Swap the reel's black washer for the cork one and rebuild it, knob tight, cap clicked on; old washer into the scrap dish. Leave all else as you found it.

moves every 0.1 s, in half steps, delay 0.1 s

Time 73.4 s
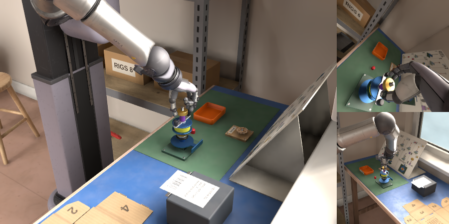C531 R506633472499600500586501551037t512514604i520564605m506564605r492534555e436538447

R500496493498650497500e605406631
R498498490496650498500
R496498491494648499500e611454657
R497500495496644501500e602474668
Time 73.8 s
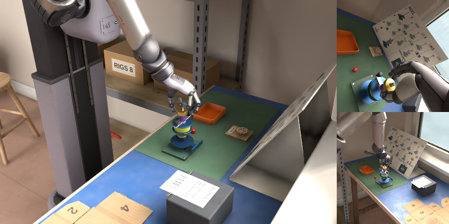C531 R506632472500600502595501470037t512514604i520564605m506564605r492534555e451522466

R497500499496636501500e584490661
R502498503497626499500e560506607
R503500505499622498500t501505501i500495500m500495500e538520541
R502502506501630497500
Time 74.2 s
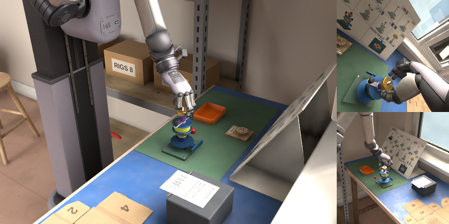C531 R507632470500600499548499412037t512515604i520564605m506564605r492534555e466519490

R496504508503622501500i500494500m500495500
R494502509504584502500t500499500i500494500m500495500
R497500509504544502500i500494500m500495500
R499500506i500494500m500495500
